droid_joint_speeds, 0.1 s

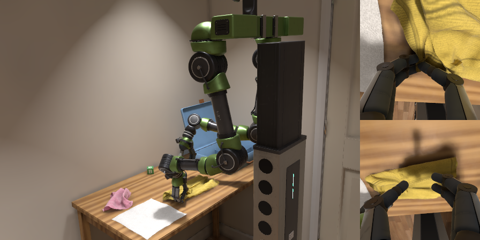R joints -25 -1 105 34 -83 118, 428 9 132, 4 0 -100, -2 -100 0, 43, tips 0 -31 145, 12 29 146, -12 29 147. L joints 9 -21 102 43 -87 81, 319 175 15, 0 -5 -100, 8 -100 5, 0, tips 0 5 140, 12 -8 144, -12 -8 144. Torso joints 745. Base. Camera -714 1196 782, 68 -69 -24, -72 -69 -5

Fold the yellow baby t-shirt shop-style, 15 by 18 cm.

[-0.10, 0.15, -0.22, 0.02, 0.07, 0.03, 0.65, 0.000, 0.000, 0.000, 0.000, 0.000, 0.000, 0.000, 0.000, 0.000, -0.01, -0.13, 0.14, 0.00, 0.16, -0.08, 1.00, 0.000, 0.000, 0.000, 0.000, 0.000, 0.000, 0.000, 0.000, 0.000, 0.000, 0.000, 0.000, 0.00]
